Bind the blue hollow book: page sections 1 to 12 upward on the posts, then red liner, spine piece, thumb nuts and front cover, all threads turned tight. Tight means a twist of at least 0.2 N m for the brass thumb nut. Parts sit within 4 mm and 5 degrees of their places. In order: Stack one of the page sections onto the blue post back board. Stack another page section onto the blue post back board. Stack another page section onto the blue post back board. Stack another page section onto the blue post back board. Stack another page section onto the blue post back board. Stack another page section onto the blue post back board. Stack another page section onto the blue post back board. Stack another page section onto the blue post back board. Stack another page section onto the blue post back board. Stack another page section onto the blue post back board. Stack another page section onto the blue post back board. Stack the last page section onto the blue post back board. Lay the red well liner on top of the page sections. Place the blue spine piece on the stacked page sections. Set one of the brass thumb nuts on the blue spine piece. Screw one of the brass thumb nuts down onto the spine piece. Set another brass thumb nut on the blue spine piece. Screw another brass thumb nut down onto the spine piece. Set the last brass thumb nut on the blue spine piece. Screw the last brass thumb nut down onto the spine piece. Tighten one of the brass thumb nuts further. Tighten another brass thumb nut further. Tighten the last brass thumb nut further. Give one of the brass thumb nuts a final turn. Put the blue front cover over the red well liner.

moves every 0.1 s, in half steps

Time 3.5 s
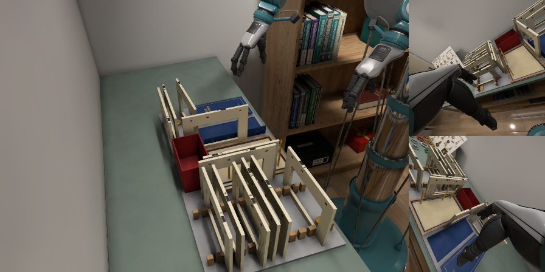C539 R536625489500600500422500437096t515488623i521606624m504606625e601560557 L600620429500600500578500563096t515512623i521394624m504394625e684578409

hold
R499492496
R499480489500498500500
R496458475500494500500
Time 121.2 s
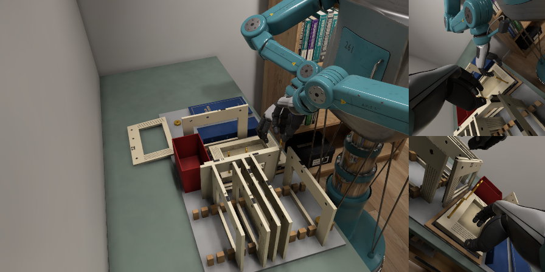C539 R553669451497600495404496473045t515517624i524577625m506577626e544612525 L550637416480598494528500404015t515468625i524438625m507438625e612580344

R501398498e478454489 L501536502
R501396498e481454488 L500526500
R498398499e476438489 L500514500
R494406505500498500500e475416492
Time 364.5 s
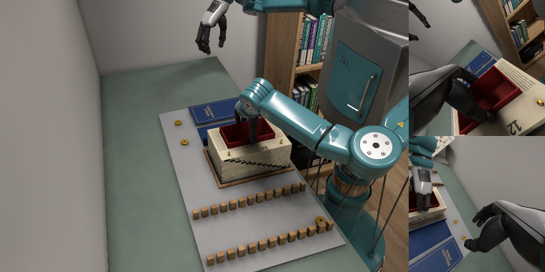C539 R507611497500600500424500435045t515517624i524577626m506577626e548600570 L530657445502600502528502404084t515502625i524402627m507405625e586618374

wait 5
Lt500494501i500501500m500504500
Lt499500500i500499500m500501500
Lt500501500m500499500
Lt500501500i500498499m500498500
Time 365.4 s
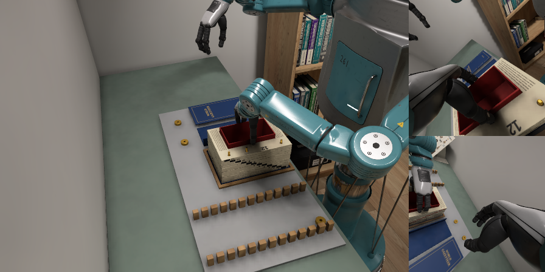C539 R507611497500600500424500435045t515517624i524577626m506577626e548600570 L530657445502600502528502404087t515504624i524402627m507403625e586618374

Lt500501500m500497500
Lt500502500
Lt500504500i500494499m500495500
Li500492498
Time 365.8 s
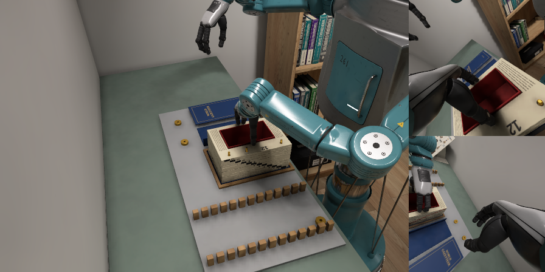C539 R507611497500600500424500435045t515517624i524577626m506577626e548600570 L530657445502600502528502404093t514508624i524401626m507399626e586618374

Lt501502500i500494498
Li500499500
hold
hold
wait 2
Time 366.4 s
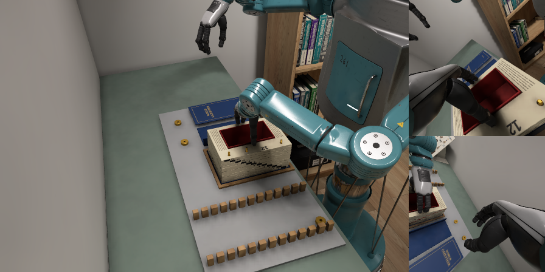C539 R507611497500600500424500435045t515517624i524577626m506577626e548600570 L530657445502600502528502404096t515509624i524398626m507398625e586618374

L500494500t500494500i500504500m500505500
L500484500497500503500t500489500i500509500m500511500
L502480501t500488500i500510500m500512500
L502484501497502503500t500499500i500499500m500501500
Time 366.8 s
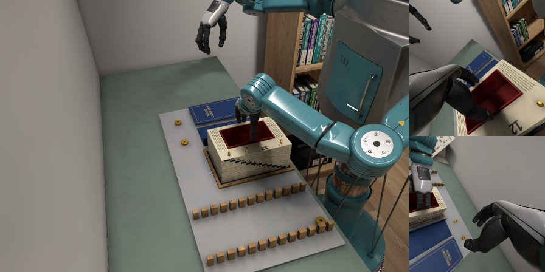C539 R507611497500600500424500435045t515517624i524577626m506577626e548600570 L530654445500600501527501404074t516497625i523408626m507409625e585617373

L500490500t500492501i500503500m500504500
L500496500500500500500t500498500i500502500m500502500
Li500502500
Li500502499
Lt500498500i500499500m500502500
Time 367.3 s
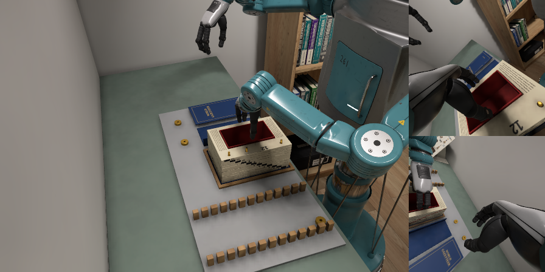C539 R507611497500600500424500435045t515517624i524577626m506577626e548600570 L530653445500600500527500404071t516495625i523408626m507410626e585616373

Lt500490500i500503500m500506499
L500502500t500501500i500499500m500500499
L500506500i500502500m500498500
L500512500
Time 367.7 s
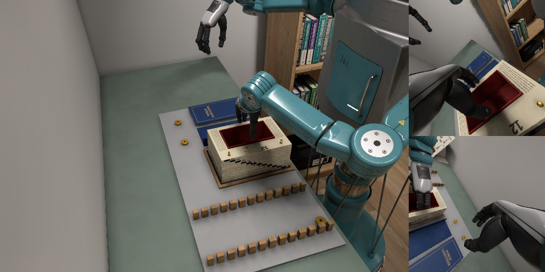C539 R507611497500600500424500435045t515517624i524577626m506577626e548600570 L530654445500600500527500404068t515493625i523410626m507412625e585617373

L500516500
L500516500
L500516500
L500516500
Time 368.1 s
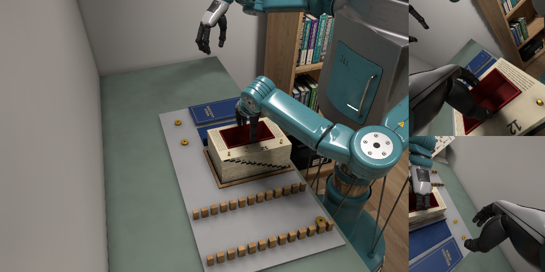C539 R507611497500600500424500435045t515517624i524577626m506577626e548600570 L530657445500600501527501404070t515496625i523411626m507411625e586618374

L500514500t500499500i500499500m500501500
L500512500t500493500i500502500m500504500
Lt500487500i500505500m500507500
L502510499t500485500i500506500m500507500
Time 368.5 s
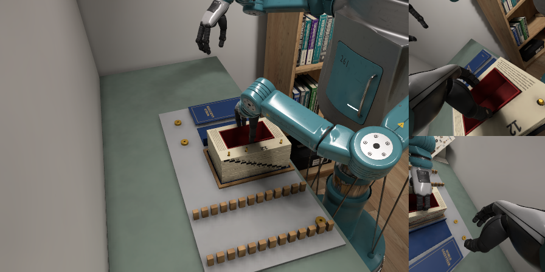C539 R507611497500600500424500435045t515517624i524577626m506577626e548600570 L529658446500600501527501404068t515495625i523411626m506412625e586619374

Lt500489500i500503500m500505500
Lt501493500i500502500m500499500
Lt501496500i500502500
Lt500498500i500501500m500497500
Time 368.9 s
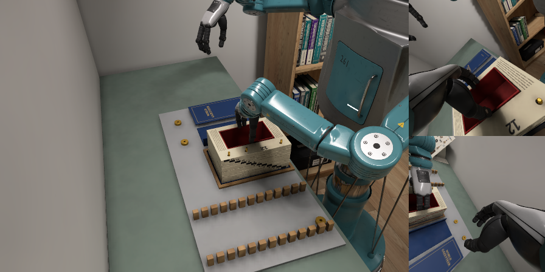C539 R507611497500600500424500435045t515517624i524577626m506577626e548600570 L530658445500600500527500404064t515493625i523411626m506416625e586618374

R501504498500496500500t500507500i500494500m500494500 L502504501t500499500m500497500
R502508494499492502500t500512500i500488500m500488500 L502492501t501500500i500499500
R502516488496486505500t500512500i500488500m500488500 L500480500
R504526480492478506500t500506499i499497499m500497499 L500466500t500501500i500501500m500498501
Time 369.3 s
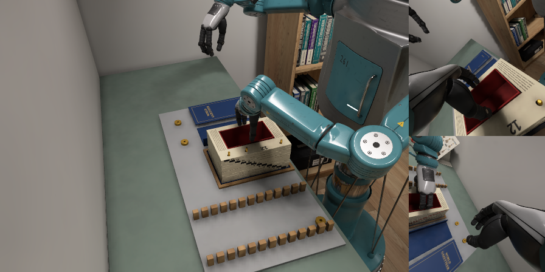C539 R507613495498600498430497429023t515528624i524566626m506565626e549602570 L530655445500600500527500404066t515493625i523411626m506413625e585618374

R508536475491470508500t500499500i500498500m500498500 L501462498t500503500i501500500m500497501
R508540473489468507500t499500500m500499500 L501470496500498500500
R509540471489466507500t501508498i500494499m500493498 L503472484500492500500t500502500m500499500
R507540471488466507500t500501500i500498500m500498500 L504464468500482500500
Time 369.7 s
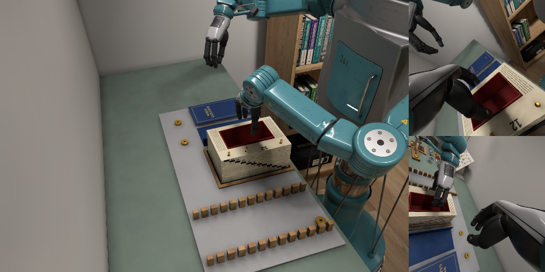C539 R509620489494599491447489416020t515529624i524564625m506564625e552607572 L530649444500600500529500404070t515496625i524411626m506411626e585615372

R507540469488466507500t500502500i500498500m500498500 L507458450500474500500
R507540471488466507500t501509498i499495499m500496499 L510458438500468500500e533474447
R507540471488466505500t500499501i500499500m500501500 L512458433500464500500
R506540473487466502500t500498501i500501500 L511458430500462500500
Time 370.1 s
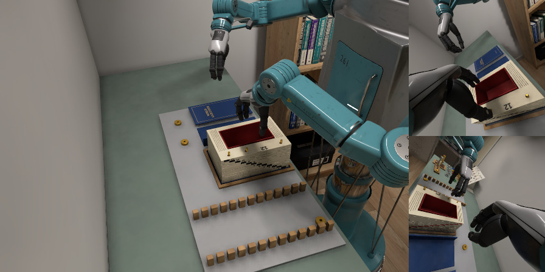C539 R510630482494598479473478406012t516534623i523561625m506561625e554613571 L532639430499600500553501415070t515496625i524411626m506411626e592610361

R505542470487466502500 L511460430501462498500
R505542470487466502500 L510458432501464498500
R507540471487466502500 L510458432500464500500
R504540472487466502500 L511458430498464499500
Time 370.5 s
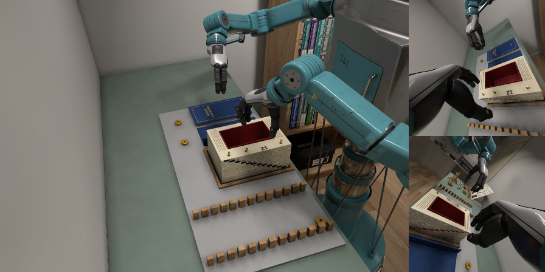C539 R511638475499595468497468405017t515531624i524563625m506563625e554620566 L534630415499600501574501433070t515496625i524411626m506411626e600605352

R504542472487466500500 L513458431498464499500
R505542470488466498500 L510458432501464498500
R504546472488468498500 L511458430501464498500
R503554478490474499500 L511458430500464500500
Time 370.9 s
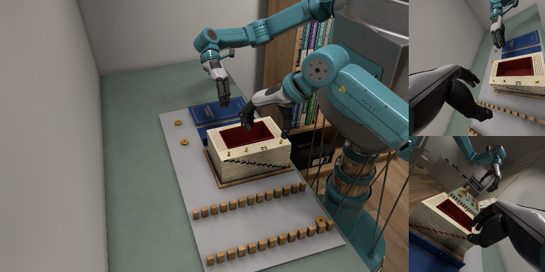C539 R513648469508591460519460411017t515531624i524563625m506563625e552626557 L537621400500600501589500455070t515496625i524411626m506411626e608600346

R502566486494484498500e501522471 L512460433498464499500
R502578494498492499500e508522481 L510458432498464499500
R500580500e512524487 L510464440500468500500
R500572500 L508470452500474500500
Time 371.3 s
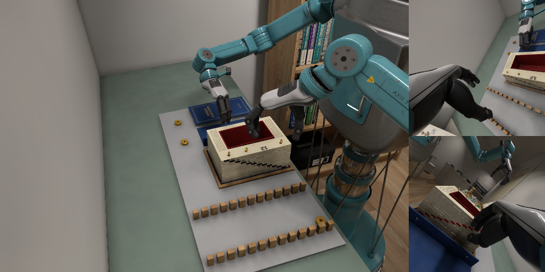C539 R513664468511591459524458413017t515531624i524563625m506563625e553632551 L539613387500600501598500479070t515496625i524411626m506411626e615595342

R500554500 L505482470500482500500
R498532499 L500492485
R500516500
R500504500
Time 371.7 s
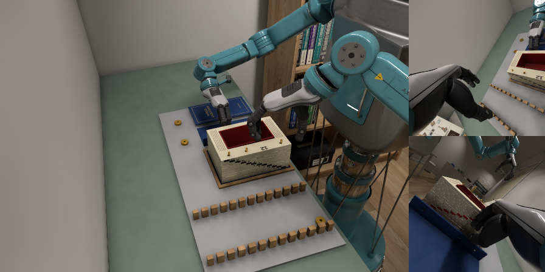C539 R513670467511591459524458413017t515531624i524563625m506563625e555634550 L539611384500600501599501484070t515496625i524411626m506411626e617594341

hold
hold
L500500500
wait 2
R500508500 Lt500496500i500505500m500505500
R500516500498500499500 Lt500490500i500510500
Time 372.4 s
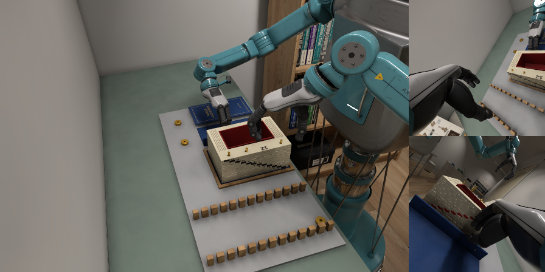C539 R513671467511591459524458413017t515531624i524563625m506563625e555634549 L539611384500600500599500484066t515494625i524413626m506413626e617594341

R500524500 Li500504500m500505500
R500528500 Lt500497500i500505500m500505500
R500526500 Lt500502500i500501500m500502500
R500518500 Lt500495499i499505499m500503499
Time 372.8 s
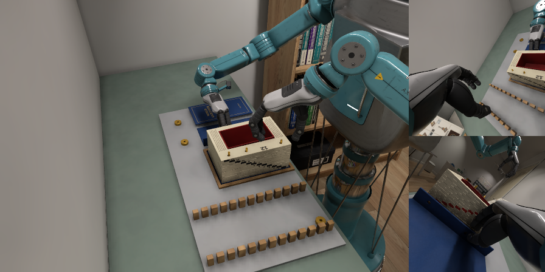C539 R513676467511590459524457413017t515531624i524563625m506563625e556636548 L539611384500600500599500484055t515489625i524419626m506418626e617594341

R500516500 Lt500499500i500502500m500503500
R500514500 Lt500495500i500503500m500504500
R500508500 Lt499500500i500499500m500501500
Lt499500500
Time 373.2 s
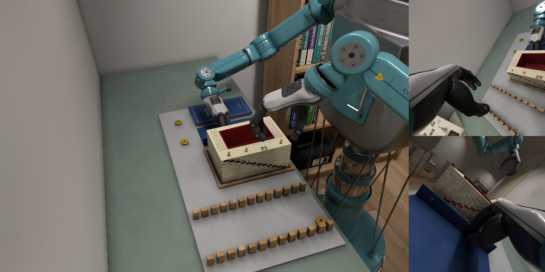C539 R513679467511590459524457413017t515531624i524563625m506563625e556637547 L539611384500600500599500484049t515485624i524421625m506421625e617594341

Lt500501500
Rt500505500i500496500m500495500
R500502500
Rt500505500i500496500m500495500
Rt500505500i500496500m500495500
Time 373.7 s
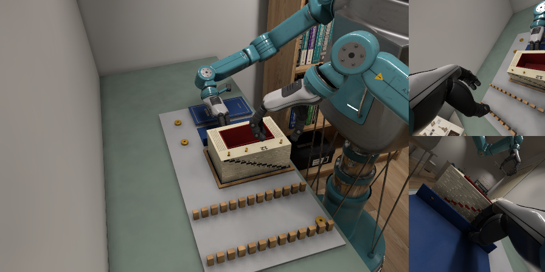C539 R513679467511590459524457413009t516535624i524559625m506558625e556637547 L539611384500600500599500484050t515485624i524420625m506421625e617594341

Ri500496500m500495500
Rt500504500i500495500m500495500
Rt500501500i500495500m500500499
Rt500505498i499498499m500497498
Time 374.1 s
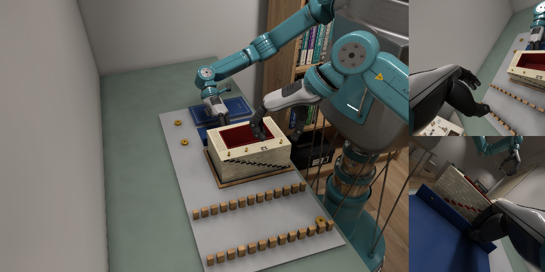C539 R513679467511590459524457413003t516538625i524555626m507555626e556637547 L539611384500600500599500484050t515485624i524420625m506421625e617594341

Rt501515494i498494497m499493496
R500500500t502524490i497490495m499488495
Rt503525489i498489495m499487494
Rt503523490i498489495
hold
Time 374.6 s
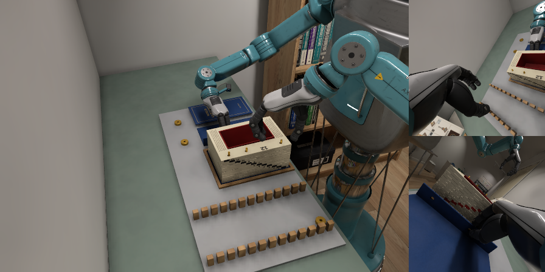C539 R513679467511590459524457413000t516541624i523555625m508555625e556637547 L539611384500600500599500484050t515485624i524420625m506421625e617594341

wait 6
R500498500 L501498502500502500500
R500490500 L501496509499508502500
R500476500 L503494518500516506500
R500458500 L507492525503522511500
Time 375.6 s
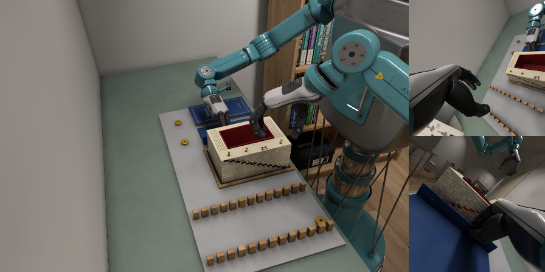C539 R513676467511590459524457413000t516541624i523554625m508554625e556636547 L540610386498600500598502478050t515485624i524420625m506421625e617594341

R500440500 L509488532504530514500
R500426500 L508488536506534514500e516502495
R500414500 L508488536508534515500
R500408500e482466519 L508488536508534515500
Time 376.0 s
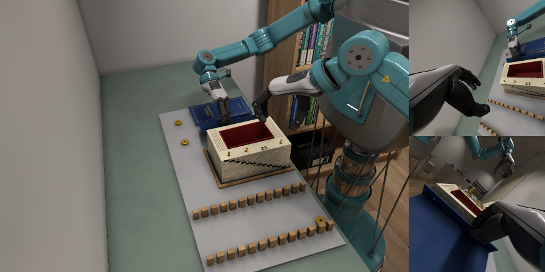C539 R513661467511590459524457413000t516540624i523554624m507553624e554632551 L541608393488599506589514457050t515486624i524420625m506421625e620595340

R500408500e480466517 L508488536509534513500
R501406496497500497500e481468509 L506490535509534513500
R503404489493500496500 L506490535510534514500
R511410472487500496500 L507488533511534512500
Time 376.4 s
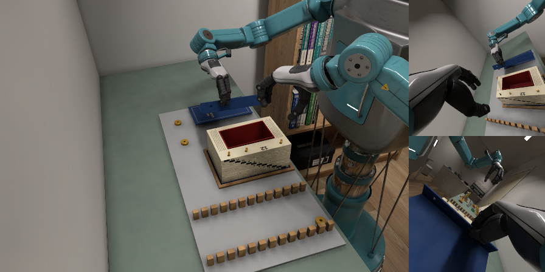C539 R513644467512590457523456413000t516540624i523554624m507553624e550625553 L542605400481597515576524439050t515486624i524420625m506421625e620598340

R518424453478500495500 L507488533512534510500
R524442436471498491500 L507490533512536510500
R527458427466498490500 L506490535514536510500
R528466421464500489500 L504488535514534508500
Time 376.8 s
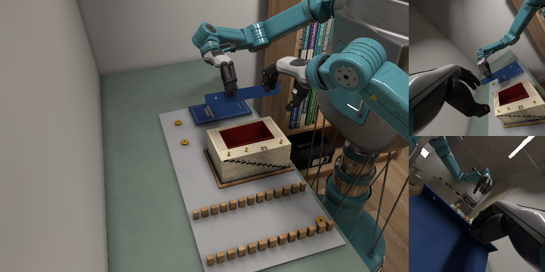C539 R517628455516581443522441422000t516540624i523554624m507553624e549628547 L544603408479594528556535425050t515486624i524420625m506421625e617601342

R531468419464500489500t503524489 L504488535514534508500
R530468421464500489500e514534446 L504492535515532507500
R527470425465500491500 L503500537513530506500
R523476438471500493500 L501516538511526503500
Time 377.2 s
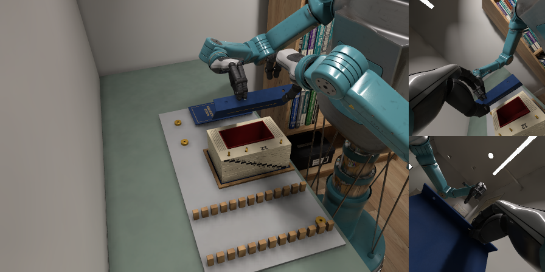C539 R524621438522562424517421441000t516540624i523554624m507553624e552635535 L545601416483589542534546418050t515486624i524420625m506421625e611606346

R518482455479500494500 L494538540508518502500
R510490474489500497500 L493544536504508501500
R503496489494500498500i498491497 L495532524
L497516510500500500500
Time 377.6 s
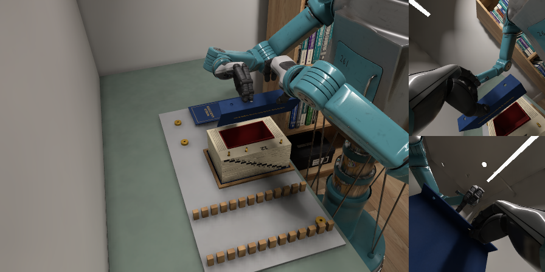C539 R527617429524550417514413452000t516540624i523554624m507553624e554638529 L544608424486586548524550417050t515486624i524420625m506421625e608612350

L499508502
L500502500
hold
hold
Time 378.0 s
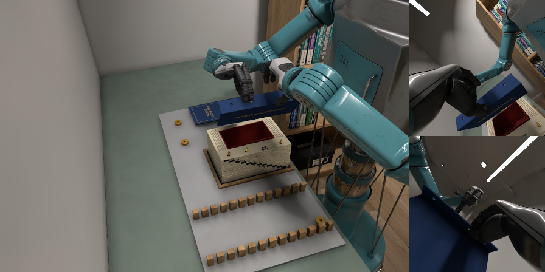C539 R527617429524550416514413452000t516540624i523554625m507553624e554638528 L544609425486587548524550417050t515486624i524420625m506421625e608613350

hold
L499506502502502501500
L498512506
L497522511504504499500
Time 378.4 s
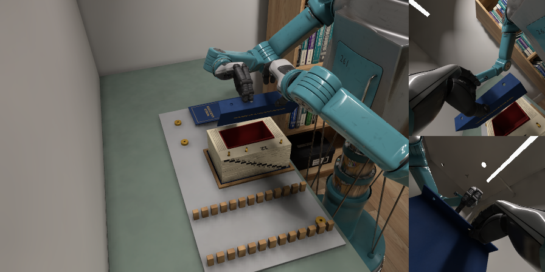C539 R527617429524550417514413452000t516540624i523554625m507553624e554638528 L544610425486586549523551417050t515486624i524420625m506421625e608614350

L495530515508506500500
L493532515508506500500
L494528513506504500500t500497500i500502500m500503500
L497518510504504499500t500491500i500508500m500508500
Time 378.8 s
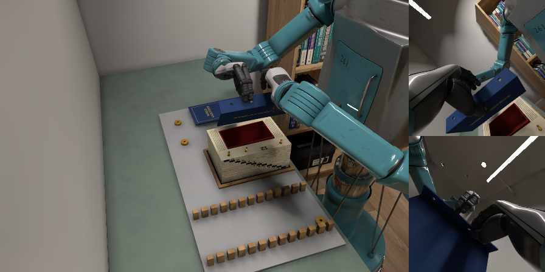C539 R527617429524550417514413452000t516540624i523554625m507553624e554638528 L542617429489583554520556419048t515484625i524421625m506422625e608619353

L499510504t500488500i500512500m500512500e500502500
Lt500489500i500511500m500512500
L500500500t500489500i500511500m500512500
Lt500497499i499500500m500501499
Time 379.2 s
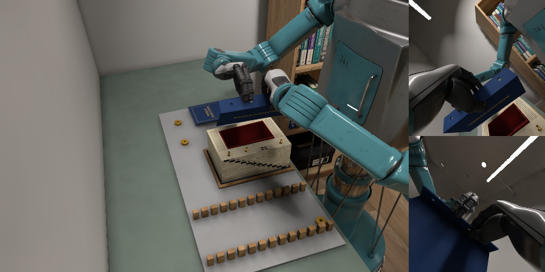C539 R527617429524550417514413452000t516540624i523554625m507553624e554639528 L542617429489583555519556419031t515478625i524432626m507431626e607619353

Lt501488497i499501499m500503498
Lt502481494i499504498m499505496
Lt502481495i499507498m499508497
Lt502482495i499511498m499511497
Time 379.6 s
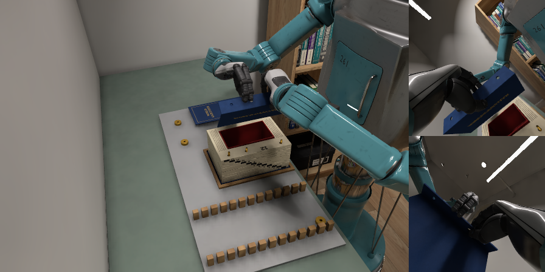C539 R527617429524550417514413452000t516540624i523554625m507553624e554639528 L542617429489583555519556419030t515475624i524430625m506430625e607619353

Lt501482495
Lm500511496
Lm500511496
Rt502519492i499494497m498492496
Rt500507498i500498499m499497499
Rt500499500i500501500m500501500
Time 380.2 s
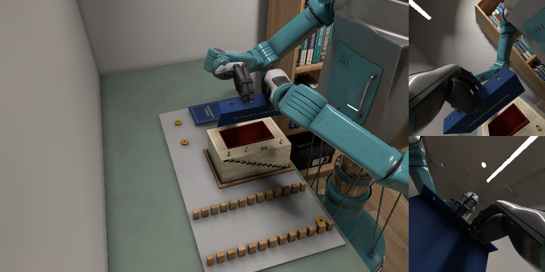C539 R527617429524550417514413452000t516539624i523554625m507553625e554639528 L542617429489583555519556419029t515475624i524431626m506431625e607619353

Rt500499500i500501500m501501500
Rt500499500i500502500m501502500
Rt500499500i500503500m500502500
Rt500495499i500506500m500507500
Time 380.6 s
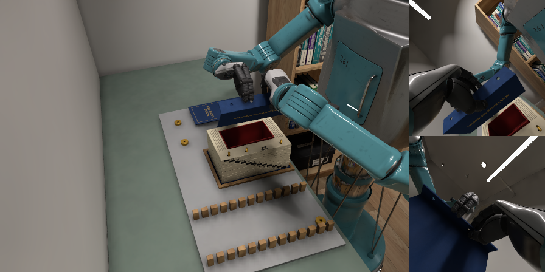C539 R527617429524550417514413452004t516537625i523556625m508555625e554639528 L542617429489583555519556419029t515475624i524431626m506431625e607619353

Rt500492499i500507500m500509500
Rt500493500m499507501
Ri500504501
hold
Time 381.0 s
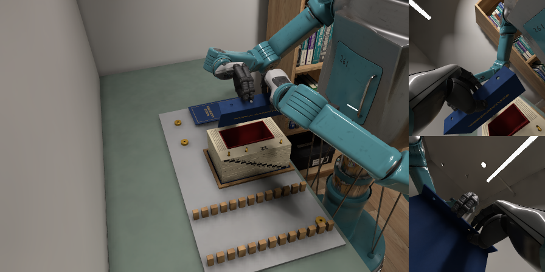C539 R527617429524550417514413452019t515530624i523563625m507564625e554639528 L542617429489583555519556419029t515475624i524431626m506431625e607619353

hold
hold
hold
R499500502
R498494512
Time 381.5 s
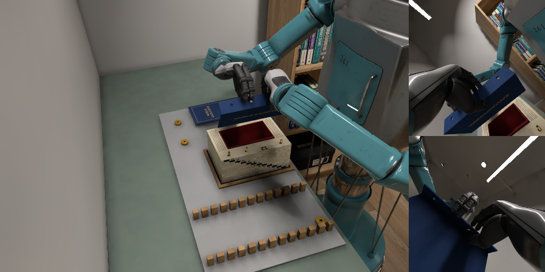C539 R527617429524550417514413452020t515529624i523565626m507564626e554638529 L542617429489583555519556419029t515475624i524431626m506431625e607619353

R495486524
R488476538502500501500
R485472548504502501500
R487478548508508502500 L500504500494500498500
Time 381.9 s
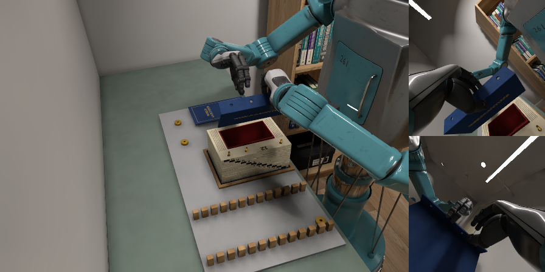C539 R524612438522552417513414450020t515529624i523565626m506564626e553637534 L542617429489583555519556419029t515475624i524431626m506431625e607619353

R490488545511514503500 L498508499486498498500
R490494545518522503500e497476570 L498514499478498497500
R488496546524526503500 L498518499470496495500
R487496548526528504500 L496520499464496493500
